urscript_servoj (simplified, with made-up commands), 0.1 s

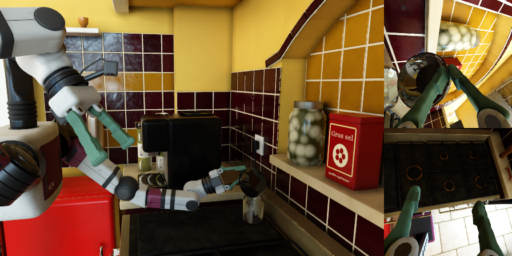R joints 43 135 125 -61 81 58, 295 -298 1297, 57 -22 -79, -36 -93 0, 100. L joints 45 0 43 -7 31 -57, 716 133 1092, 86 -28 42, -27 45 85, 1. Torso joints 793. Camera 334 -797 1409, 20 97 -16, 98 -20 0
right: servoj([0.7515, 2.3564, 2.1850, -1.0700, 1.4081, 1.0142])
right: rq_move(0)
left: servoj([0.7767, -0.0001, 0.7428, -0.1219, 0.5368, -0.9902])
left: rq_move(252)
set_torso([0.793])

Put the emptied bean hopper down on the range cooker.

right: servoj([0.7531, 2.3557, 2.1856, -1.0700, 1.4095, 1.0148])
left: servoj([0.7735, 0.0059, 0.7553, -0.1779, 0.5233, -0.9433])
left: rq_move(255)
